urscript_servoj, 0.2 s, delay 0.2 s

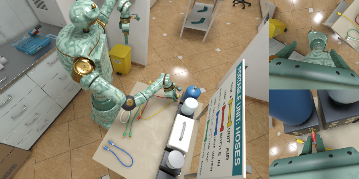R joints 64 27 -63 77 58 -96 -81, 648 -233 59, 50 -23 -83, -43 -90 -1, 15. L joints 145 40 -103 131 161 -100 114, 291 138 336, 0 0 -100, 0 -100 0, 110. Torso joints 346. Base. Camera 380 -740 898, -4 58 -81, 100 1 -4
servoj([1.1164, 0.4679, -1.0938, 1.3431, 1.0054, -1.6833, -1.4136]) # right
rq_move(221) # right
servoj([2.5237, 0.7038, -1.7900, 2.2843, 2.8082, -1.7379, 1.9969]) # left
rq_move(0) # left
set_torso([0.346])
set_base([0.000, 0.000, 0.0000])

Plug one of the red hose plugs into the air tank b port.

servoj([1.1229, 0.4608, -1.0937, 1.3146, 0.9997, -1.6625, -1.4348]) # right
rq_move(255) # right
servoj([2.5220, 0.7028, -1.7907, 2.2819, 2.8074, -1.7383, 1.9956]) # left
